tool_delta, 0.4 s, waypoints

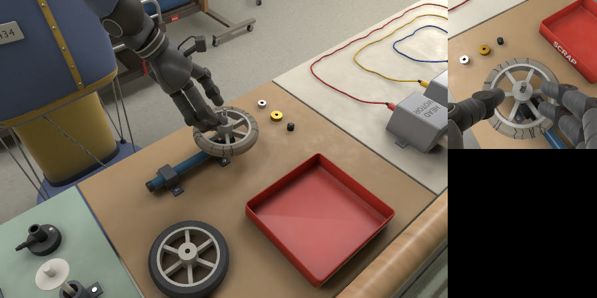R -30 497 549, 57 82 -2, -4 0 -100, 46, tips 0 -35 177, 15 33 178, -15 34 178. Camera 1384, -2 75 66, 100 2 0

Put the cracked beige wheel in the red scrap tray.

R494498538500500501499t500500500i500500500m500500500
